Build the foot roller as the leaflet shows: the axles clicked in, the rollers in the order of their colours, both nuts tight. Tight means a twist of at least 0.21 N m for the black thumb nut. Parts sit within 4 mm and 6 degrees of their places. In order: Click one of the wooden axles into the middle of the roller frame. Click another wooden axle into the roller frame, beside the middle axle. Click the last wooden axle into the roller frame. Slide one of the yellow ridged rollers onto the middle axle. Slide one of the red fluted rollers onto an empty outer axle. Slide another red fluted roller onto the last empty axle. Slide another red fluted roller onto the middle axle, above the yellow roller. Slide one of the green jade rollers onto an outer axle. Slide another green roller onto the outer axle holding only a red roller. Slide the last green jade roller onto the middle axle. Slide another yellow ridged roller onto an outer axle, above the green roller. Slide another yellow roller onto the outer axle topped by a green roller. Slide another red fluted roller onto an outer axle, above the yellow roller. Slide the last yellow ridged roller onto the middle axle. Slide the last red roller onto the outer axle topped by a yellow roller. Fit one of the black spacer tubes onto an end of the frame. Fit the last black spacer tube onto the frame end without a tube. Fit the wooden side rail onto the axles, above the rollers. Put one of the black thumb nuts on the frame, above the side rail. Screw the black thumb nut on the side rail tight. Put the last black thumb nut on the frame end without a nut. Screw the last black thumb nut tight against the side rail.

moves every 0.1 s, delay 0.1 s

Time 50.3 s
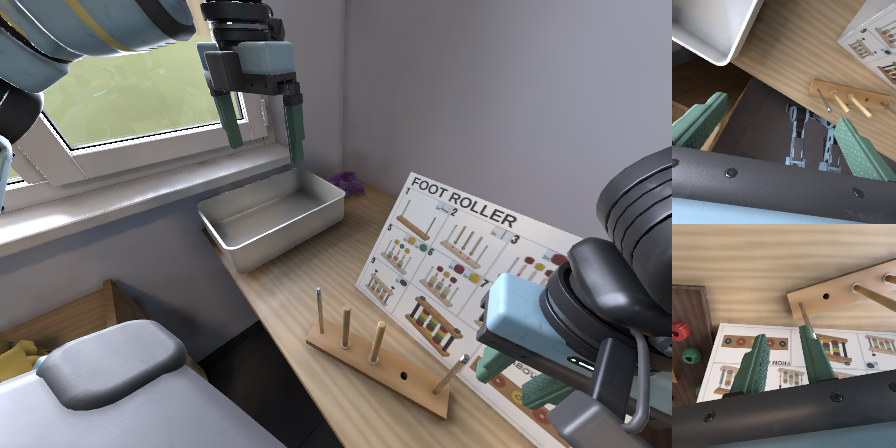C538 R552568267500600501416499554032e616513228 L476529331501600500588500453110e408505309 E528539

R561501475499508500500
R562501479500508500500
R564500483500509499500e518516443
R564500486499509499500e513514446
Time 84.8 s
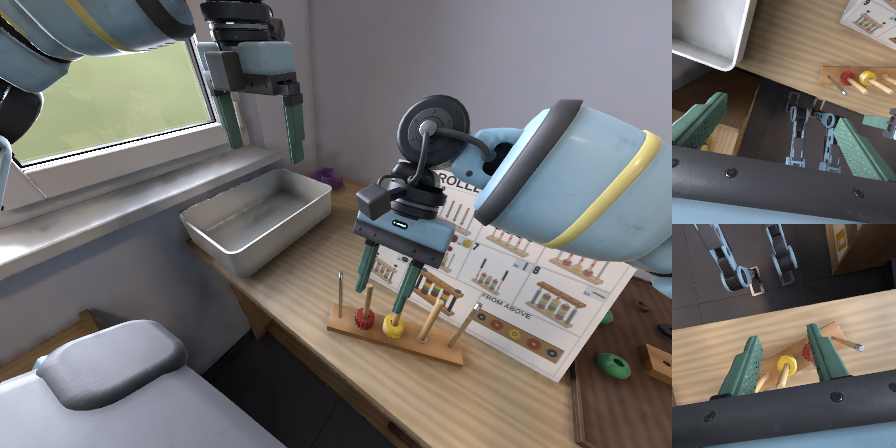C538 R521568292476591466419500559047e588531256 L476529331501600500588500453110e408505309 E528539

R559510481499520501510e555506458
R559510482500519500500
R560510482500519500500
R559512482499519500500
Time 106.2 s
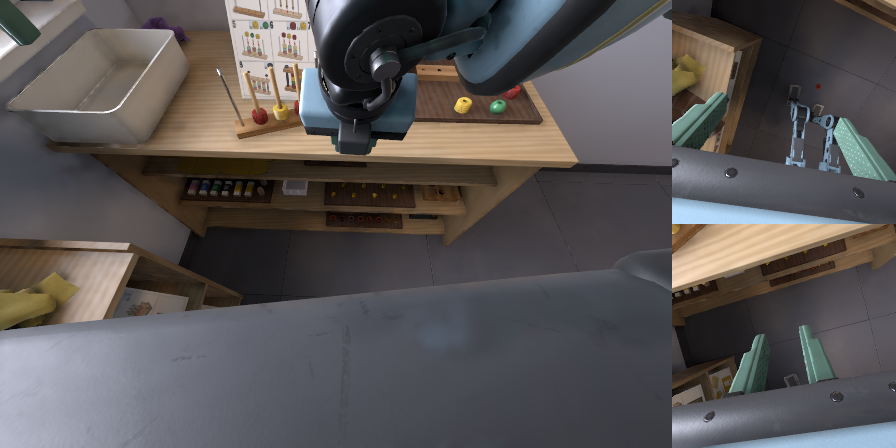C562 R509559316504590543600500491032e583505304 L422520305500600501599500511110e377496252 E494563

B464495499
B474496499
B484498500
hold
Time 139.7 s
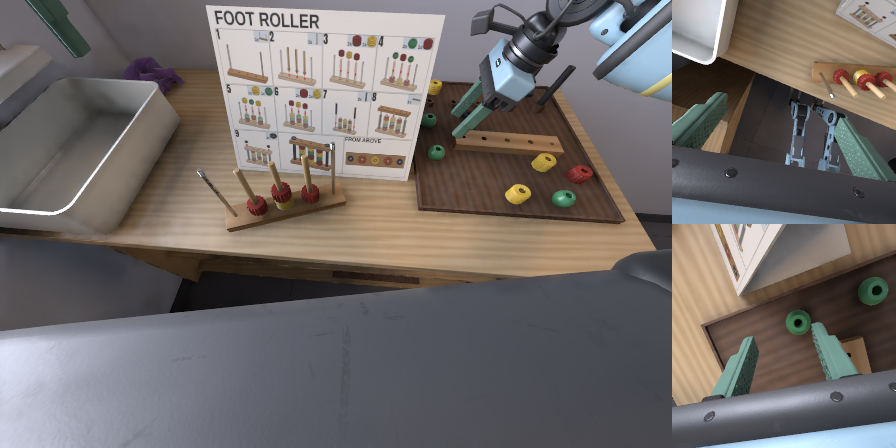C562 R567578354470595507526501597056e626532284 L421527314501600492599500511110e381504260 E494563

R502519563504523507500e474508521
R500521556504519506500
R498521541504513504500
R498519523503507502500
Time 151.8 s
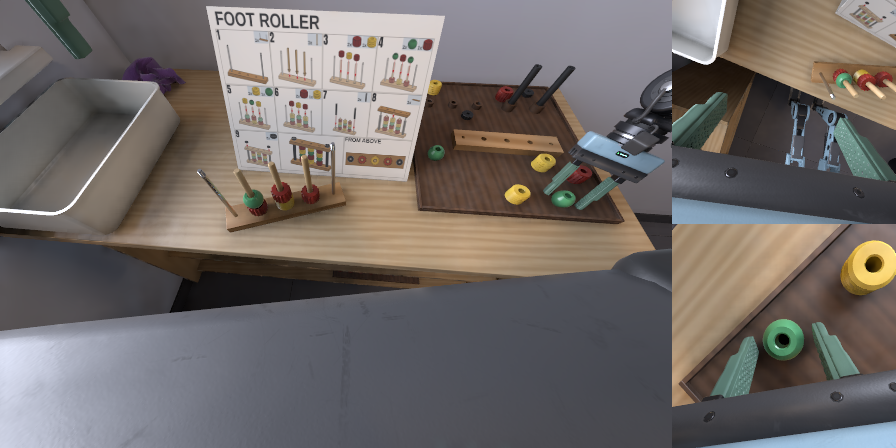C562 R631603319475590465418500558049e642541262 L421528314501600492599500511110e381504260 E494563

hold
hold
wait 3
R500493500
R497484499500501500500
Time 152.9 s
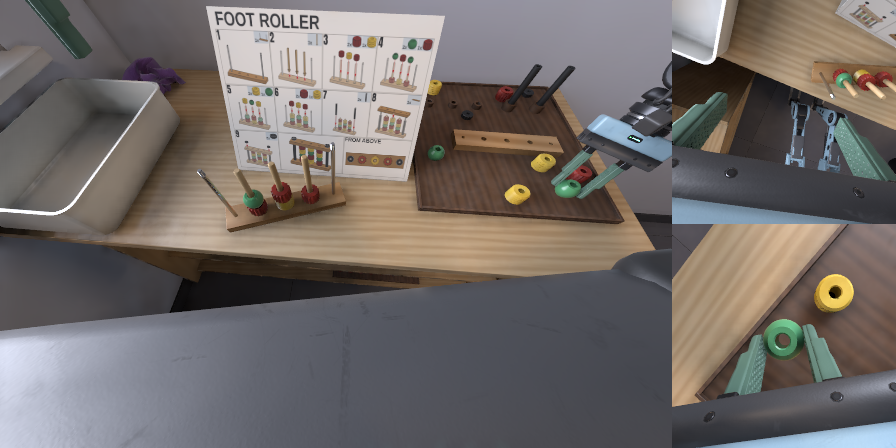C562 R622591319472591469427500568038e643538259 L421528314501600492599500511110e381504260 E494563

R440473500500525501500
R438476500500526501500
R437478500500527501500e500495501
R436480501500527501500e498494506
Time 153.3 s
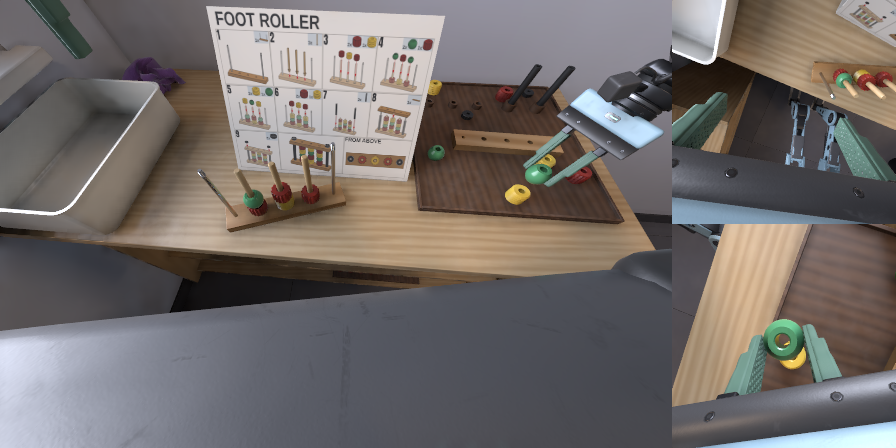C562 R596580319463591482457500590038e644536257 L421528314501600492599500511110e381504260 E494563

R436482501500527501500e496495510
R435482501500527501500
R436482502500527501500
R437484502500527501500
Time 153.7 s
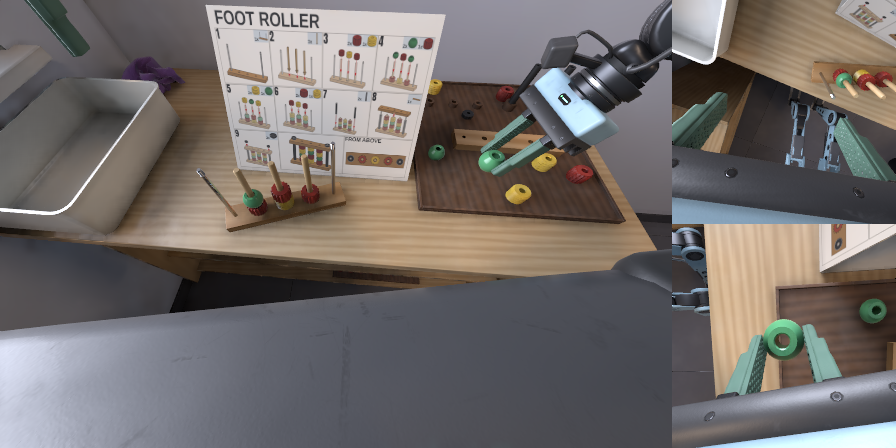C562 R568571320459591499496500600038e642534262 L421527314501600492599500511110e381504260 E494563

R437484501500527501500
R438484501500527501500e472490539
R438485501500528501500e463485543
R438486501500528501500e456482544
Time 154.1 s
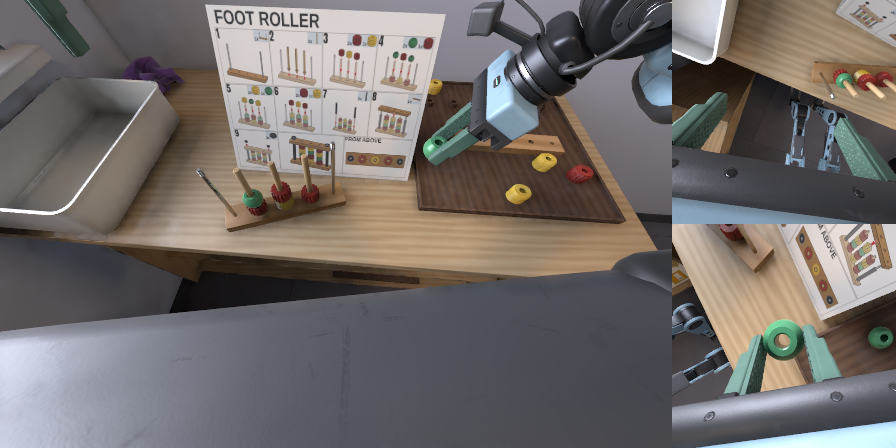C562 R541564320461591515536499593038e633531277 L421527314501600492599500511110e381504260 E494563

R438487501500528500500
R438489501500528500500
R439491502500528501500
R440493501500528501500e428480529 Le500500499
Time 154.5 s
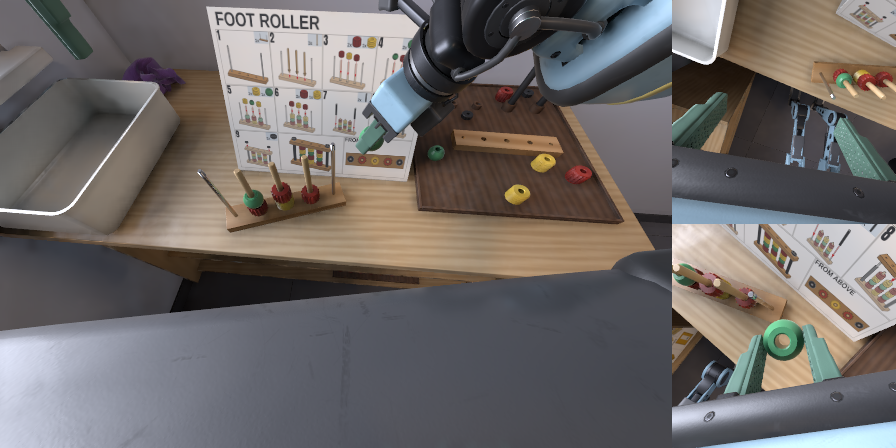C562 R514560321471591530570499571038e610524296 L421528314501600492599500511110e381504260 E494563

R444498500500526500500e429483521
R453504500500522500500e439488512
R470509501500514501500e461497506
R485511500500507501500
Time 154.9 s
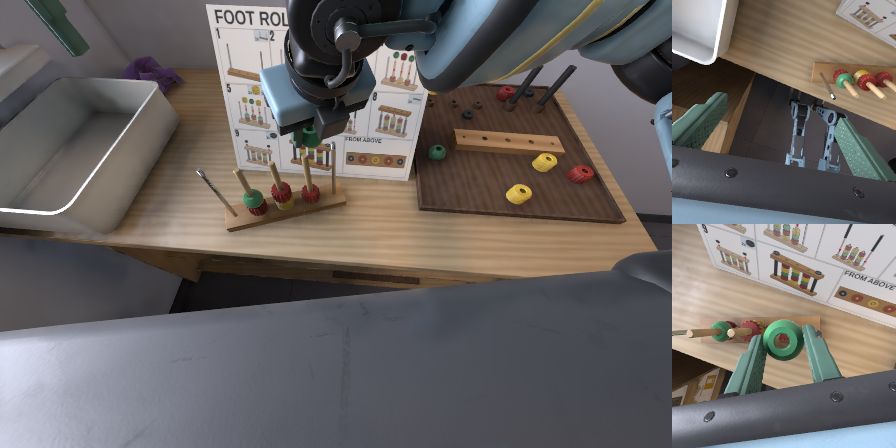C562 R491559321483591538591499542038e580516305 L421527314501600491599500511110e382503260 E494563

R495506500
hold
R500500500500500500500
hold
R500501500
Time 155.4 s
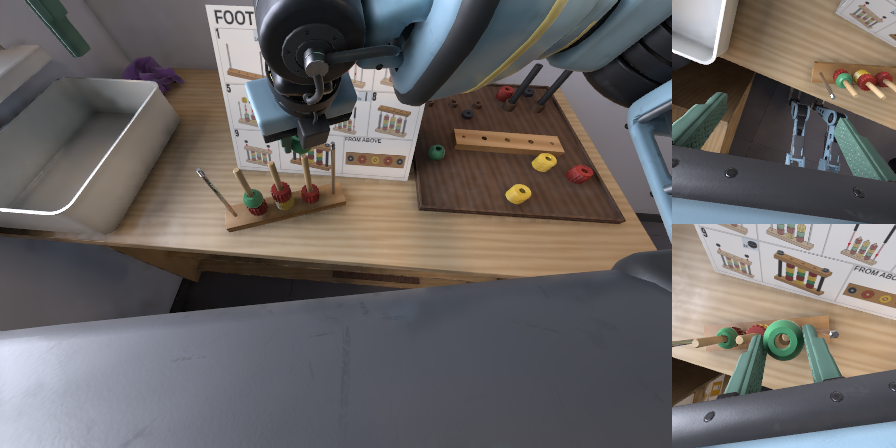C562 R489562321484590539592500538038e575518306 L421527314501600492599500511110e381503260 E494563

R500505500
R500510500
R500513501
R500514501
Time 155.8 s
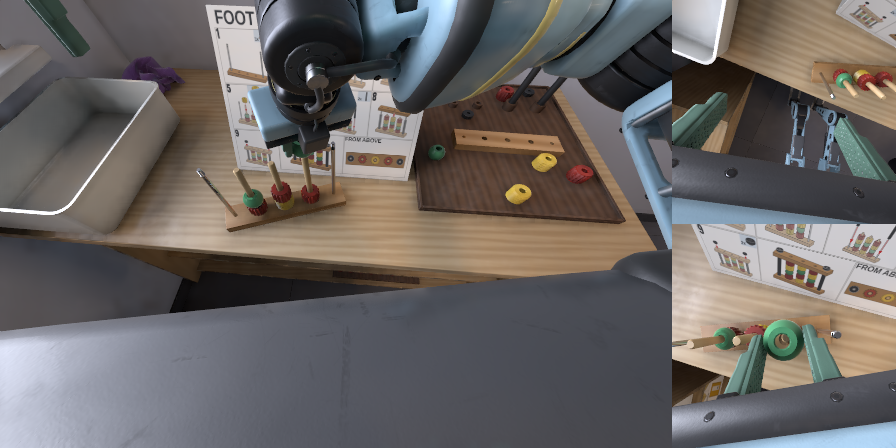C562 R489565321484590539592500539038e575519306 L421527314501600492599500511110e381503260 E494563

R500517500
R500521500
R500529500
R500536500
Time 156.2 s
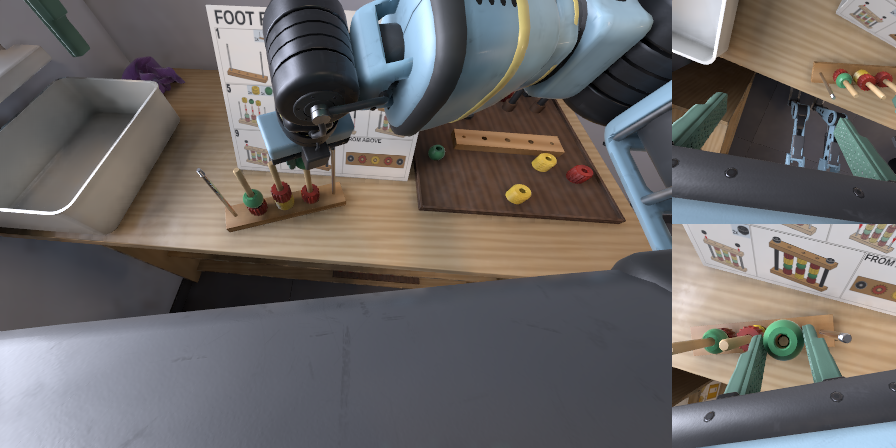C562 R489573321484590539592500538038e575523307 L421527314501600492599500511110e381503260 E494563

R500540499
R500538499e500519501
R500526500
R500513500
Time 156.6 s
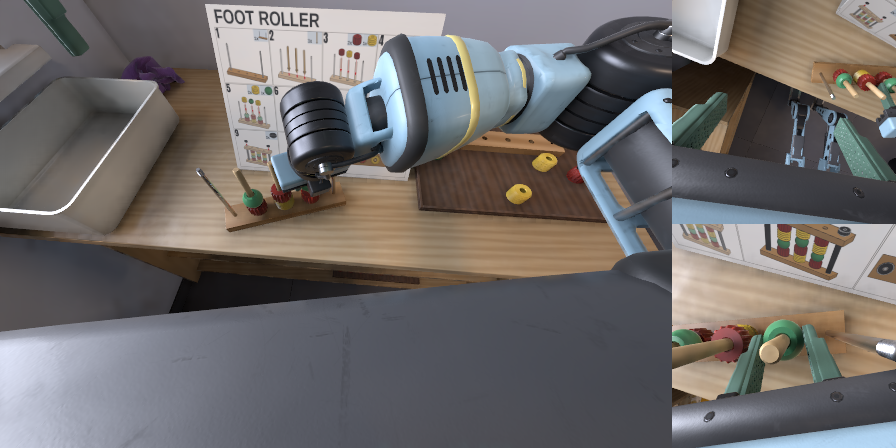C562 R489589321484591539592500539038e575532307 L421527314501600492599500511110e381503260 E494563

R501505500
hold
hold
R500501500499500500510
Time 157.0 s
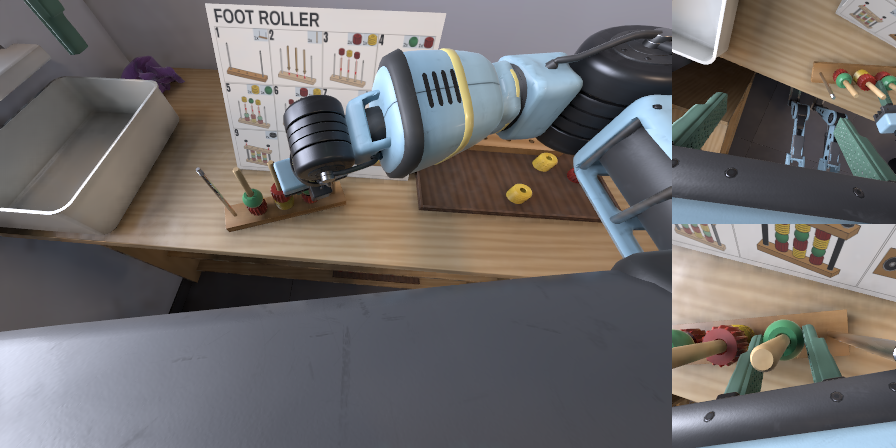C562 R489591321484590540592500539038e575534307 L421527314501600492599500511110e381503260 E494563

R500501500499500500508
hold
hold
R500498499
R500492500
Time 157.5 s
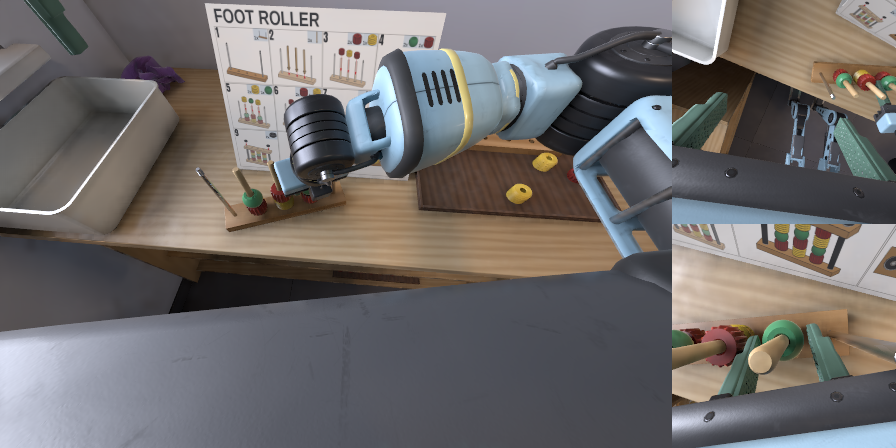C562 R489591321484591539592500539046e575534307 L421527314501600492599500511110e381503260 E494563

R500484500
R500469500
R500456500
R501450501500500499500e502471498
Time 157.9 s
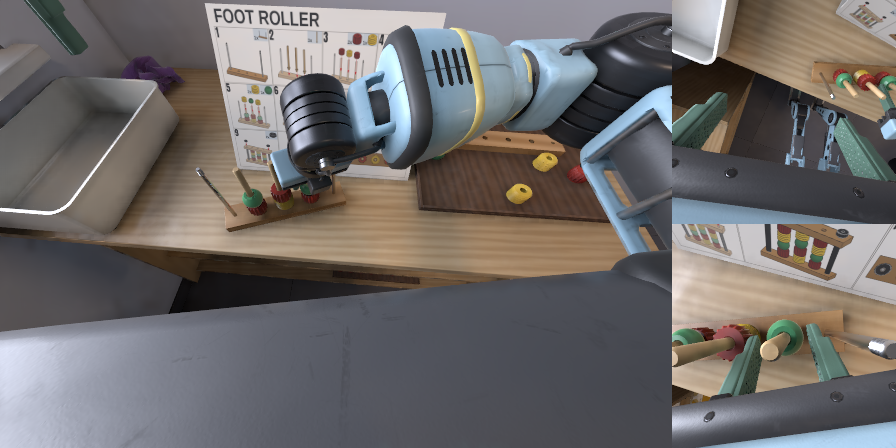C562 R489584321484591539592500539046e575530307 L421527314501600492599500511110e381503260 E494563

R504450502e503468497
R513459505499499499500e511476495
R523471510497498498500
R537486517494498497500
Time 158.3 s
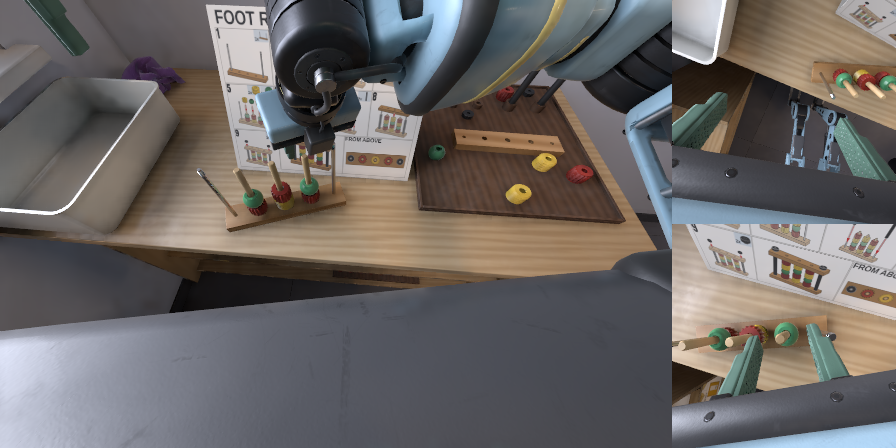C562 R492564322484591538592500539046e578519306 L421527314501600492599500511110e381503260 E494563

R547494521493498497510
R554499523492497497500
R556500524492496496500
R557501524492496496500
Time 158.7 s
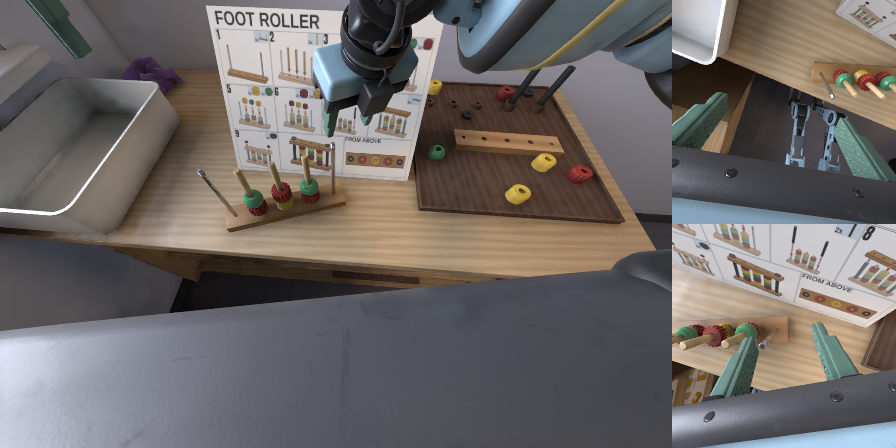C562 R511560330487595528590500543056e593520302 L421528314501600492599500511110e381504260 E494563

R557502524492497496500
R557501524492497495500
R557501524492497495500e521500489
R556504524492497495500e517500491
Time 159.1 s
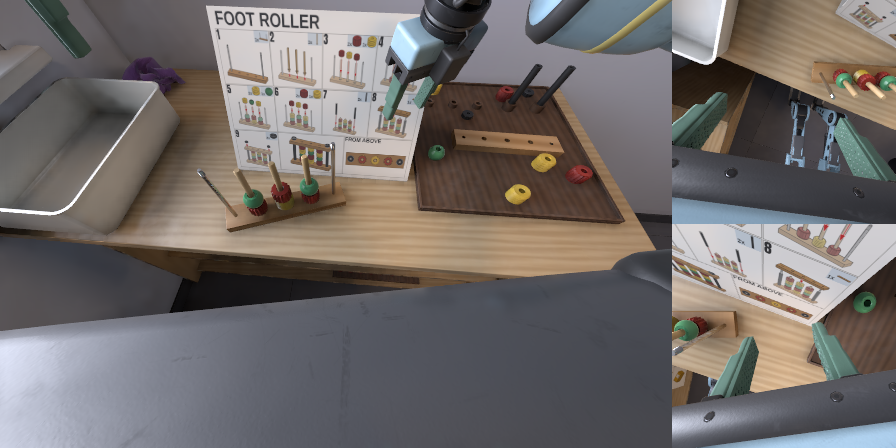C562 R536561341492598516588500548056e607522297 L421528314501600492599500511110e381504260 E494563

R555509524493497495500e512503493
R550516522493497496500e509507495
R542523519495497496500e506509497
R528533512497498497500e504513499
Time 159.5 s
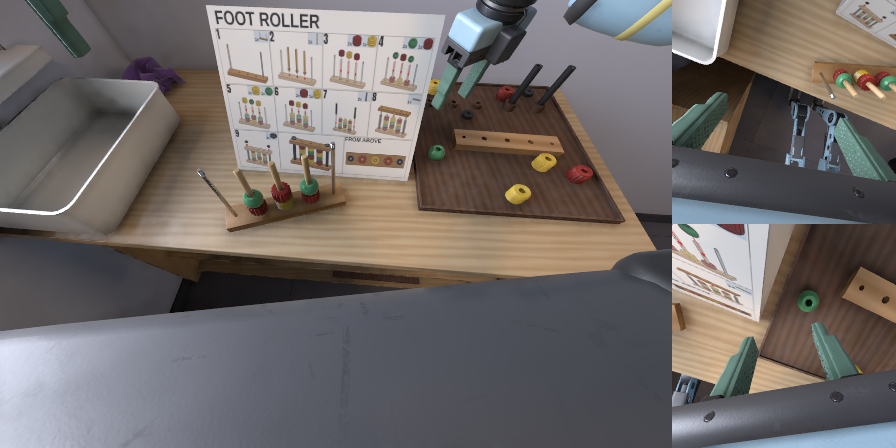C562 R559564351497600504586500552056e613524294 L421527314501600492599500511110e381504260 E494563

R514539506e504515499
R505544502499500499500
R501545500
R500536500
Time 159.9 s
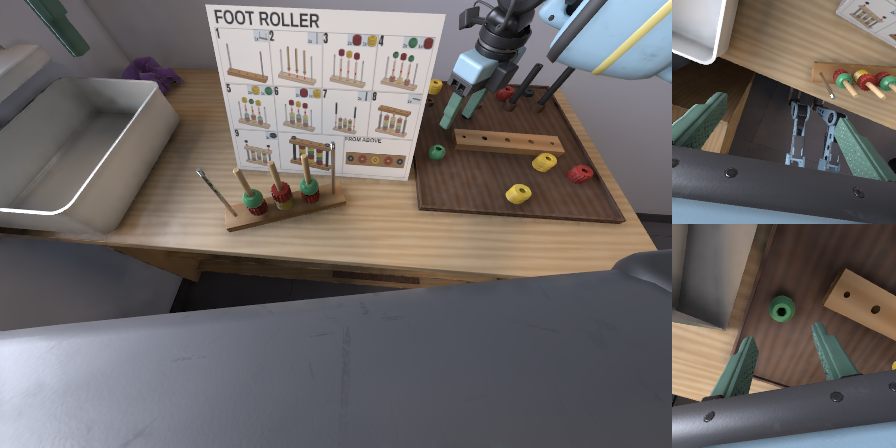C562 R568581354500600500585500553056e615530293 L421527314501600492599500511110e381503260 E494563

R500522500
R499510500
hold
hold
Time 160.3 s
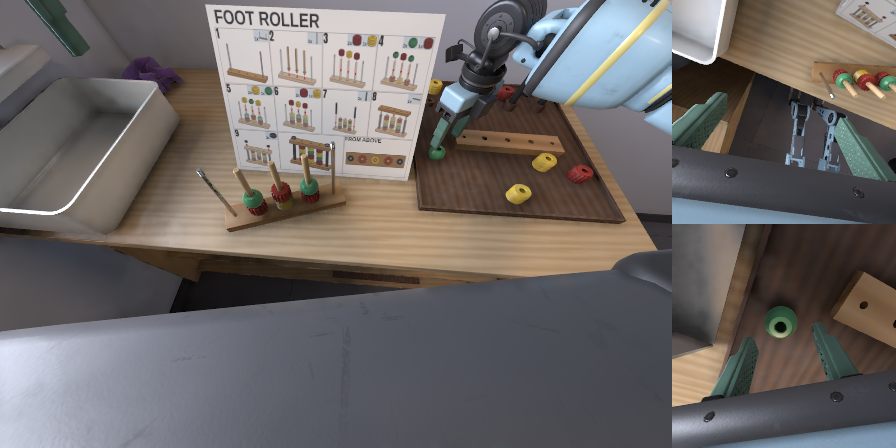C562 R568592354501600500585500553056e615535293 L421527314501600492599500511110e381503260 E494563

hold
R499508500
R498516499
R498522499
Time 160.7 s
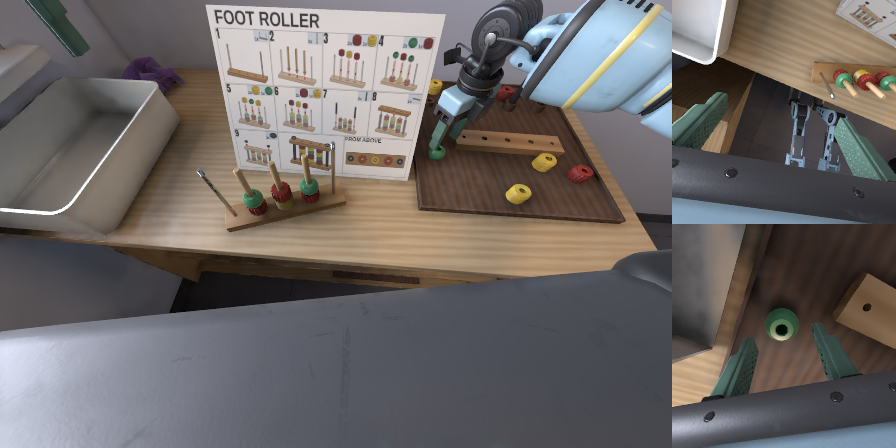C562 R567594354501600500585500553056e615535293 L421527314501600492599500511110e381503260 E494563

R499522500
R500518500
R500509500500500500476
R500504500
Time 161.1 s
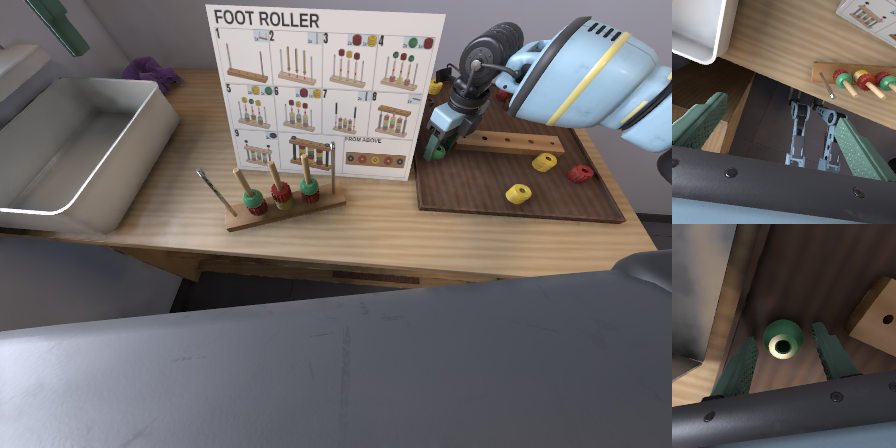C562 R567602354501600500585500553056e614539293 L421527314501600492599500511110e381503260 E494563

hold
hold
hold
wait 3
R500492500
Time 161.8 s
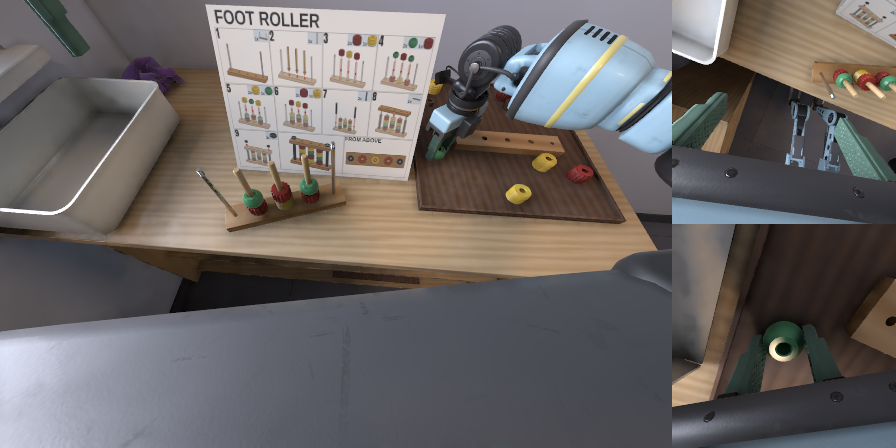C562 R567603354501600500585500553038e614540293 L421527314501600492599500511110e381503260 E494563

R500482500
R500466500
R500454499
R500444500e500474500
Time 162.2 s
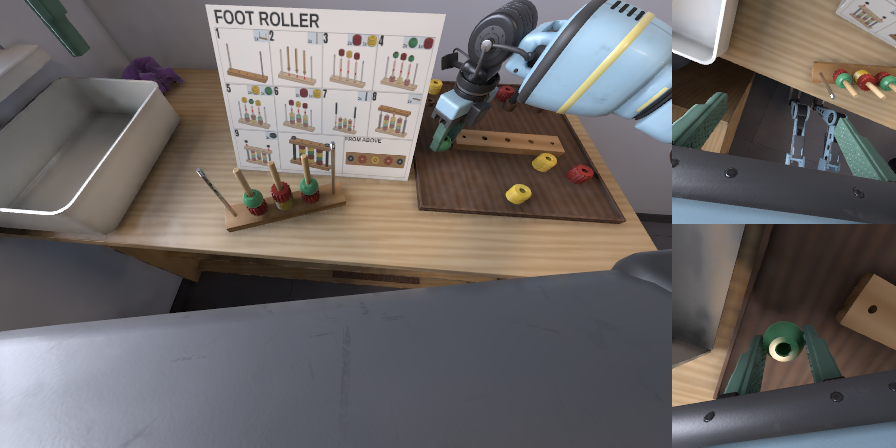C562 R567592354501600500585500553038e615536293 L421527314501600492599500511110e381503260 E494563

R499440499500500500500
R492444497
R482452493
R468462487
